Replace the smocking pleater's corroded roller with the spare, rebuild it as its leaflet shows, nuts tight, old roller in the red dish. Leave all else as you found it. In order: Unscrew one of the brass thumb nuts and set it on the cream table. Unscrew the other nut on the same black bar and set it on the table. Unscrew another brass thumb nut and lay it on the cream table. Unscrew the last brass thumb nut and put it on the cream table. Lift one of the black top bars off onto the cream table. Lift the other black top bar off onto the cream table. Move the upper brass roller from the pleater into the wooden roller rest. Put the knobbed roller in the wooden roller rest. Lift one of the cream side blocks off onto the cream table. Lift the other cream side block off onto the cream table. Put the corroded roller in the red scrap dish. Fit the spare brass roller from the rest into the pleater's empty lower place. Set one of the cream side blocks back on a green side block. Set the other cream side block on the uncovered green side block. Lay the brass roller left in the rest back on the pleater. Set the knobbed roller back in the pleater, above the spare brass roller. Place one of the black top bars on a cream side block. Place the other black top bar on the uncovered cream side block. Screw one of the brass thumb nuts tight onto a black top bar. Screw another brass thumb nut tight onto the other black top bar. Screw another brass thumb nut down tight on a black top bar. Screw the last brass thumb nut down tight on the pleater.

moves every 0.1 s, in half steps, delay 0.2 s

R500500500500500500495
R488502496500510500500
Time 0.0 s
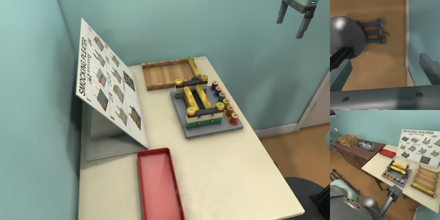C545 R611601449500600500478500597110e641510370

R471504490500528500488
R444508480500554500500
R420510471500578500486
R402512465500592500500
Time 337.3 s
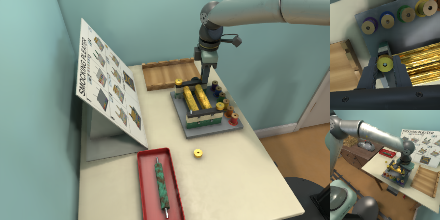C545 R534633418500600500491500400024e586543350

hold
R501500502500448500511
R501500502500398500500
R501500502500382500500
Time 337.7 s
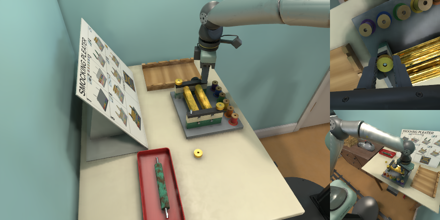C545 R534633418500600500505500400027e586542351

R499500498500382500500
R501500497500382500500
R500500500500382500500
R500500500500382500500
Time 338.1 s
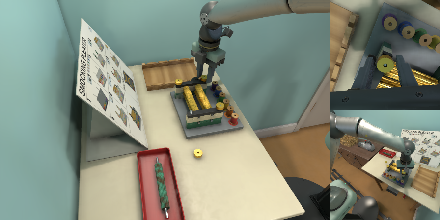C545 R534633418500600500581500442035e591536358

R500500500500382500500
R500500500500382500500
R500500500500384500500
R500500500500384500500
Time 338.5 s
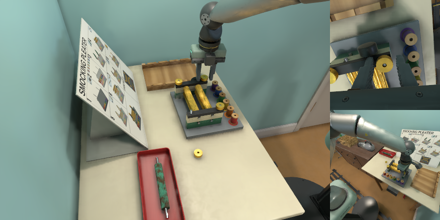C545 R534633418500600500596500528035e595533365

R500500500500382500500e513492522
R500500500500382500500
R500500500500382500500
R501500502500382500500
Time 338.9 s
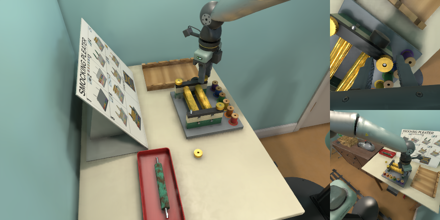C545 R534633418500600500528500596035e599531371

R500500500500382500500
R499500498500382500500
R500500500500382500500
R500500500500382500500
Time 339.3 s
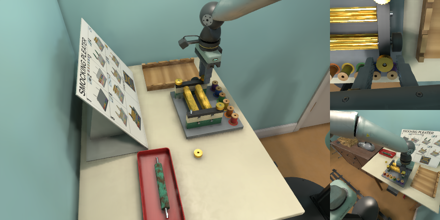C545 R534633418500600500442500582035e602530378

R500500500500382500500
R500500500500384500500
R500500500500384500500
R500500500500382500500
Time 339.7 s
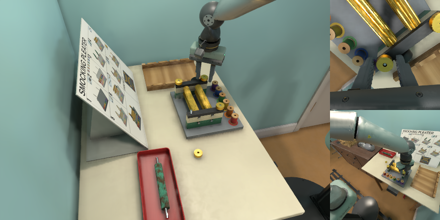C545 R534633418500600500401500517035e605530384

R500500500500382500500
R500500500500382500500
R500500500500390500500
R502500499500432500500
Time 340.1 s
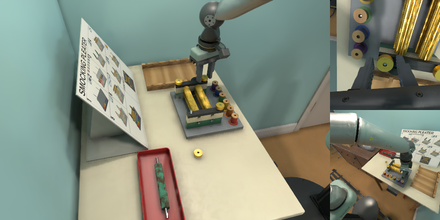C545 R534633418500600500426500433035e608531391

hold
R500500500
hold
hold
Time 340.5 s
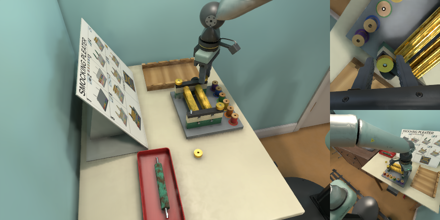C545 R534633418500600501449501414035e610531393

hold
R500500500500500500465
hold
hold
hold
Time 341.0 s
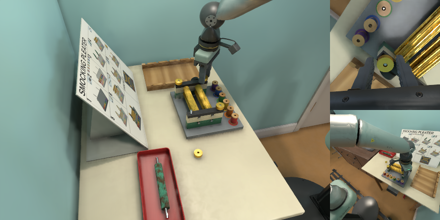C545 R534633418500600500449500414025e610531393

R500500500500526500500
R500500500500574500500
R500500500500606500500
R500500500500616500500
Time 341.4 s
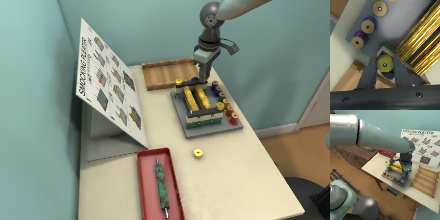C545 R534633418500600500428500430025e609531391

R501500502500618500500
R501500502500618500500
R501500502500618500500
R501500502500618500500e483500464
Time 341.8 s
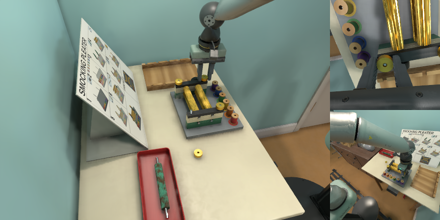C545 R534633418500600500403500523025e606530385

R501500502500618500500
R501500502500618500500
R501500502500618500500
R501500502502618499500
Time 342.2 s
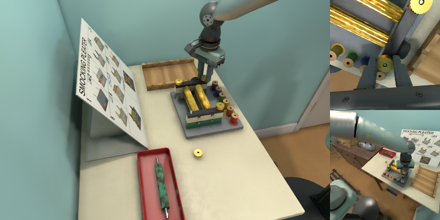C545 R534633418500600500448500585025e602530378

R501500502502618499500
R501500502500618500500
R501500502500618500500
R501500502500618500500
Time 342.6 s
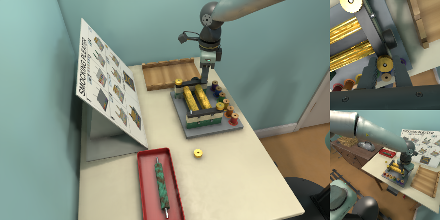C545 R534633418500600500534500594025e599531372

R500500500500618500500
R500500500500618500500
R500500500500618500500
R501500502500618500500
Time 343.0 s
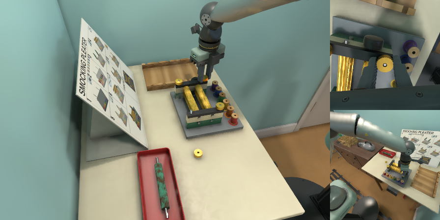C545 R534633418500600500595500532025e595533365

R500500500500618500500
R500500500500460500500
R499500498
hold
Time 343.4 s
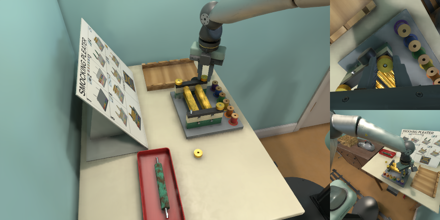C545 R534633418500600500600500495023e593535362

hold
hold
R501502497500528500500
R500502496500558500500
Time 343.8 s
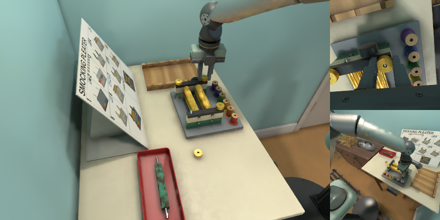C545 R534633418500600500600500505023e594534363

R500502496500570500500
R500502496500570500500
R500502496498572501500
R500502496498568501500
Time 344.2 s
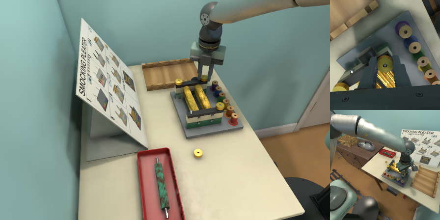C545 R534633418500600501592500460023e592535360

R500502496500544500500
R500502496499520498500
hold
R501502497
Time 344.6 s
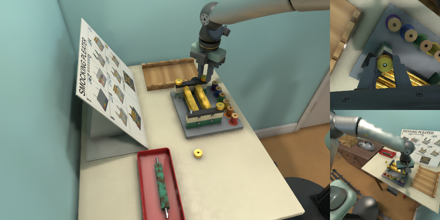C545 R534633418500600501575500434024e591537358

R501502497498504501511
hold
hold
hold
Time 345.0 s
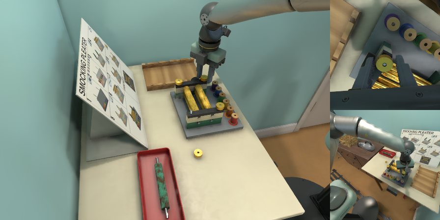C545 R534633417500600500574500433035e591537358

R500496500
R500482500
R499466498500494500500
R497454483500464500500
